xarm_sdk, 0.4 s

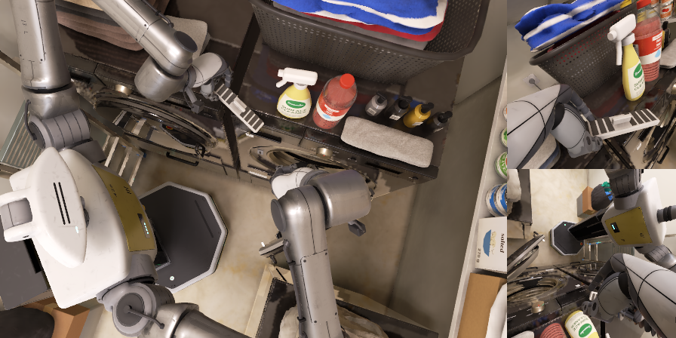R 529 -127 1372, 51 38 -78, -86 19 -47, 12, tips 15 31 134, 16 71 136, 7 47 81, -11 43 71. L 476 169 1261, 11 -14 -98, -90 -43 -4, 19, tips 14 -24 134, 17 -69 135, 7 -49 68, -11 -47 60. Camera 374 -203 2136, 9 17 -98, 89 -46 0
right.set_servo_cartesian([529.0, -127.2, 1371.6, -148.7, 24.8, -88.0])
right.set_gripper_position(99)
right.move_thumb(15.3, 30.6, 134.0)
right.move_index(16.3, 70.8, 135.7)
right.move_middle(6.8, 47.0, 80.6)
right.move_ring(-10.8, 43.4, 71.2)
left.set_servo_cartesian([475.5, 169.4, 1261.3, -177.7, -10.1, -65.1])
left.set_gripper_position(157)
left.move_thumb(14.1, -23.6, 134.1)
left.move_index(16.7, -69.0, 135.3)
left.move_middle(7.2, -48.7, 67.9)
left.move_ring(-11.2, -46.6, 59.5)

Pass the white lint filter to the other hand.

right.set_servo_cartesian([514.5, -114.4, 1361.0, -159.2, 24.7, -89.6])
right.set_gripper_position(97)
right.move_thumb(15.1, 31.3, 133.7)
right.move_index(16.5, 70.5, 134.9)
right.move_middle(6.7, 47.0, 81.1)
right.move_ring(-10.8, 43.4, 70.5)
left.set_servo_cartesian([486.1, 77.5, 1248.5, -175.3, -17.4, -78.7])
left.set_gripper_position(31)
left.move_thumb(18.2, -56.9, 123.9)
left.move_index(22.3, -37.5, 121.5)
left.move_middle(7.2, -48.7, 68.0)
left.move_ring(-11.2, -46.4, 59.3)
